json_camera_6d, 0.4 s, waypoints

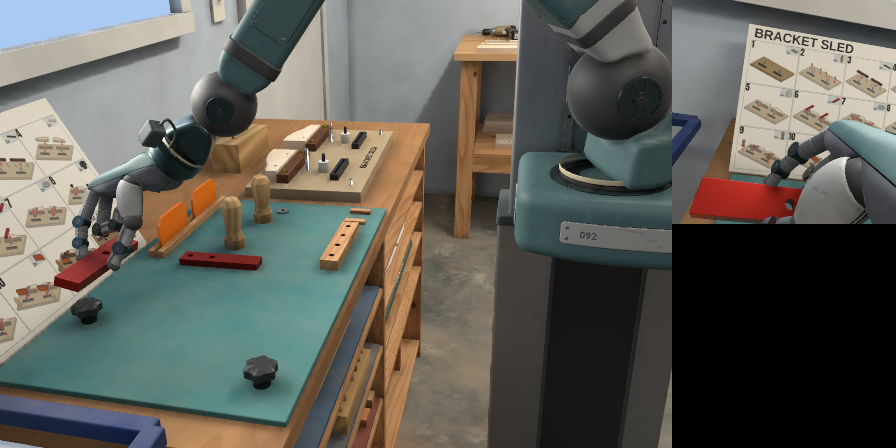R -283 37 782, -25 97 -6, -84 -19 51, 12, tips 11 26 124, 27 61 126, 7 45 62. Base. Camera 1284, -3 -92 -39
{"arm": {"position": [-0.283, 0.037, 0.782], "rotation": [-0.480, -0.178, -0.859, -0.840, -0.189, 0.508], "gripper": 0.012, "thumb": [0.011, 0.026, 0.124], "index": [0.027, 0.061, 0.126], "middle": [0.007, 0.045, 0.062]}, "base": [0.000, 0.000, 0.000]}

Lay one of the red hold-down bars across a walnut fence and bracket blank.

{"arm": {"position": [-0.283, 0.037, 0.783], "rotation": [-0.482, -0.177, -0.858, -0.839, -0.189, 0.510], "gripper": 0.000, "thumb": [0.022, 0.051, 0.116], "index": [0.020, 0.037, 0.114], "middle": [0.007, 0.045, 0.063]}, "base": [0.000, 0.000, -0.137]}
